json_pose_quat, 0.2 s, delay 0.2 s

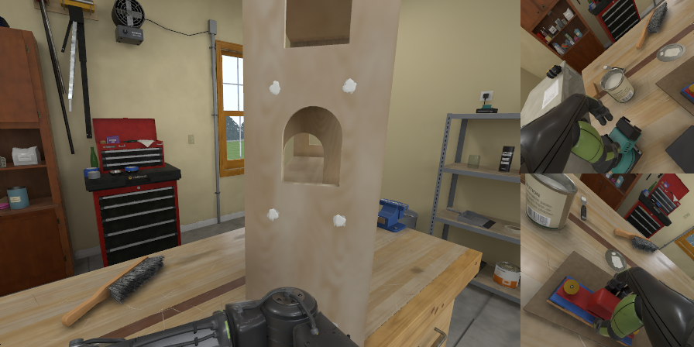R 535 4 75, 0 1 -100, 100 -3 0, 46, tips 15 17 124, 21 77 125, 4 79 125, -12 78 122, -28 80 109. L 500 289 205, -1 -1 -100, -100 -1 1, 38, tips 15 -20 124, 23 -73 126, 6 -73 125, -10 -40 66, -21 -39 60. Base. Head -36 12. Camera 99 -53 585, 79 -57 -21, -59 -81 0
{"right": {"position": [0.535, 0.004, 0.075], "rotation": [0.004, -0.718, -0.696, -0.003], "gripper": 0.046, "thumb": [0.015, 0.017, 0.124], "index": [0.021, 0.077, 0.125], "middle": [0.004, 0.079, 0.125], "ring": [-0.012, 0.078, 0.122], "little": [-0.028, 0.080, 0.109]}, "left": {"position": [0.500, 0.289, 0.205], "rotation": [0.005, 0.710, -0.704, -0.001], "gripper": 0.038, "thumb": [0.015, -0.020, 0.124], "index": [0.023, -0.073, 0.126], "middle": [0.006, -0.073, 0.125], "ring": [-0.010, -0.040, 0.066], "little": [-0.021, -0.039, 0.060]}, "base": [0.000, 0.000, 0.000], "head": [-0.627, 0.212]}

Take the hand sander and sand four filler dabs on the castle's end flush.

{"right": {"position": [0.536, 0.004, 0.072], "rotation": [0.004, -0.719, -0.695, -0.003], "gripper": 0.034, "thumb": [0.015, 0.027, 0.123], "index": [0.021, 0.070, 0.125], "middle": [0.004, 0.074, 0.125], "ring": [-0.012, 0.076, 0.122], "little": [-0.028, 0.078, 0.109]}, "head": [-0.626, 0.213]}
